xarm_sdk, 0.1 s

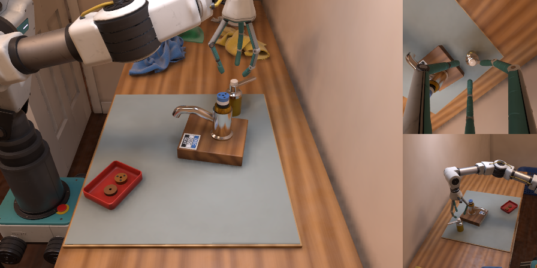R 689 27 169, -1 0 -100, 97 26 -1, 59, tips 0 -36 199, 31 18 199, -31 18 199. Base. Camera 608 -859 654, -1 77 -63, 100 1 -1
arm.set_servo_cartesian([689.2, 26.7, 169.4, -179.4, -0.1, 104.9])
arm.set_gripper_position(288)
arm.move_thumb(0.0, -36.2, 199.3)
arm.move_index(31.2, 17.9, 199.3)
arm.move_middle(-31.0, 18.2, 199.2)
base.move(0.0, 0.0, 0.0)

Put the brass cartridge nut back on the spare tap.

arm.set_servo_cartesian([692.1, 35.3, 150.2, -179.8, -0.3, 110.9])
arm.set_gripper_position(291)
arm.move_thumb(0.0, -35.7, 199.3)
arm.move_index(31.5, 18.0, 199.4)
arm.move_middle(-31.2, 18.2, 199.2)
